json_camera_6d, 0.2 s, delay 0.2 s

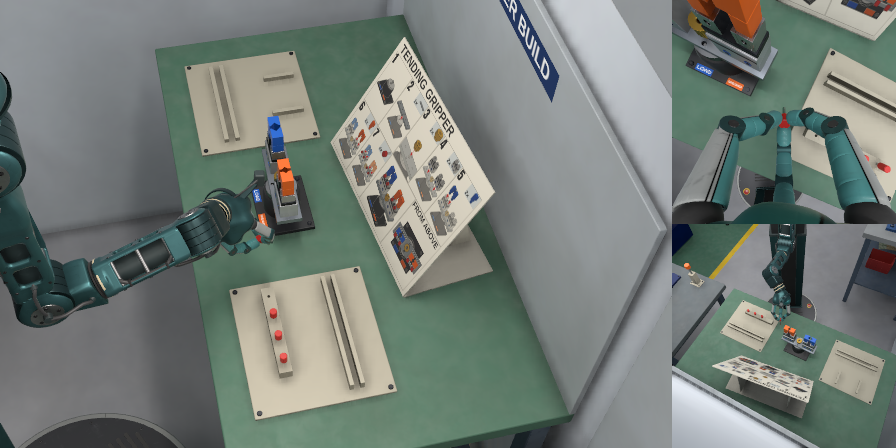R -145 24 1785, 41 32 85, 21 88 -43, 7, tips 0 -11 151, 11 6 151, -11 6 151. Base. Camera 1548, 2 -60 -80
{"arm": {"position": [-0.145, 0.024, 1.785], "rotation": [0.886, -0.354, -0.299, 0.207, 0.880, -0.428], "gripper": 0.007, "thumb": [0.000, -0.011, 0.151], "index": [0.011, 0.006, 0.151], "middle": [-0.011, 0.006, 0.151]}, "base": [0.000, 0.000, 0.000]}

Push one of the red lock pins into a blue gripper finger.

{"arm": {"position": [-0.181, -0.057, 1.829], "rotation": [0.589, -0.716, -0.375, 0.481, 0.683, -0.549], "gripper": 0.011, "thumb": [0.000, 0.008, 0.139], "index": [-0.014, -0.008, 0.133], "middle": [0.014, -0.008, 0.133]}, "base": [0.000, 0.000, 0.000]}
